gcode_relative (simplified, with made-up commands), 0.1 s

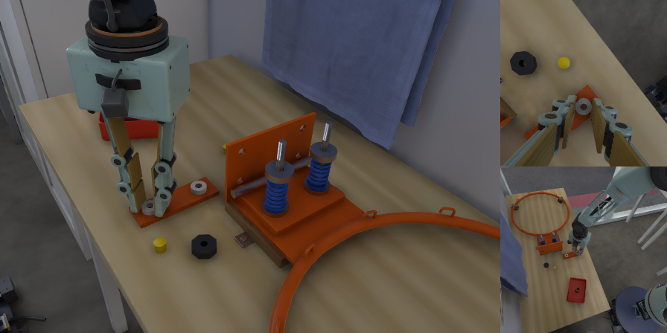R 561 531 37, 0 0 -100, -74 -68 0, 25. Camera 1007 358 465, -61 50 -62, 60 80 5

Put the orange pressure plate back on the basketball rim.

G91 G1 X0.0 Y0.0 Z0.0 A0.0 B0.0 C0.0 S36.3
